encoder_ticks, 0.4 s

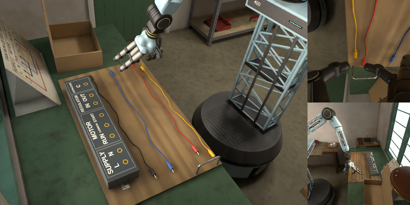R joints -2 53 -20 112 -4 10 -2, 656 -228 66, 7 -30 -95, 99 -5 9, 36, tips 0 -35 159, 30 121 160, 0 24 160, -30 121 160. Torso joints 616. Camera 1213 661 847, -42 -57 -71, -84 53 7
2027,2654,1823,3318,2003,2159,2029,36,0,-35,159,30,121,160,0,24,160,-30,121,160,616

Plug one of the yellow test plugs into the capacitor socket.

2023,2655,1821,3318,2004,2158,2030,24,0,-25,158,30,125,157,0,22,160,-30,125,157,616
